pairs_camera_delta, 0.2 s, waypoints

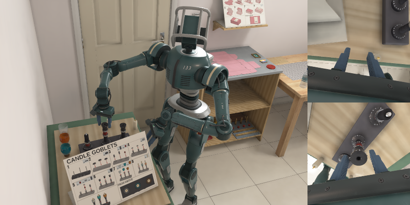R -278 123 1730, -3 82 57, -95 -20 23, 51. L -34 219 1709, -52 76 39, -21 -56 80, 42. Base. Camera 2115, 3 -83 -56

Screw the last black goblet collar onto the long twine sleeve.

R: position x=+0 y=-19 z=-9 rotation rx=+0.0 ry=-0.5 rz=-0.4 | L: position x=+0 y=+0 z=+0 rotation rx=+0.1 ry=+0.5 rz=-0.1 | base forward=+0 left=+0 turn_left=+0.0
